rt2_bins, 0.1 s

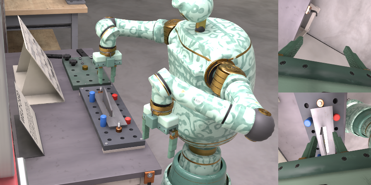R 409 -159 146, 0 1 -100, -100 -9 -1, 42. L 390 399 196, -1 0 -100, -34 94 0, 110. Base. Camera 842 1433 965, -30 -83 -47, -95 31 6

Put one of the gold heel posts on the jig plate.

0 125 108 124 128 129 135 158 128 128 128 128 128 128 0 128 128 128
